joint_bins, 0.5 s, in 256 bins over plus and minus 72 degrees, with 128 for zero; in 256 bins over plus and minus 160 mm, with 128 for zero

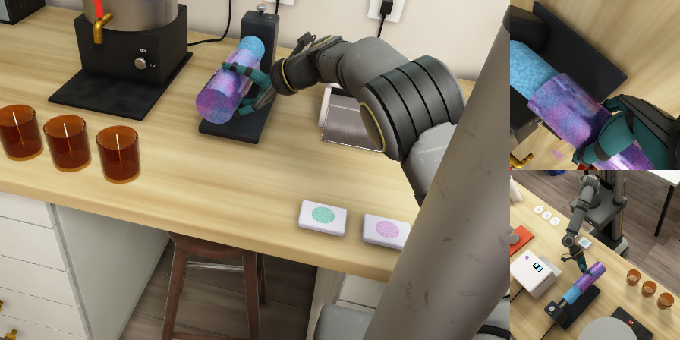R joints -55 46 -36 77 87 57 84, 516 438 127, 15 99 0, -1 0 -100, 64, tips 12 3 105, 17 79 105, 3 79 105. Torso joints 507. Camera -231 239 575, 75 13 -65, 23 -97 8

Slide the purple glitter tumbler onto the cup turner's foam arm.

143 151 127 87 125 122 157 152 128 128 128 128 128 128 128 128 128 128
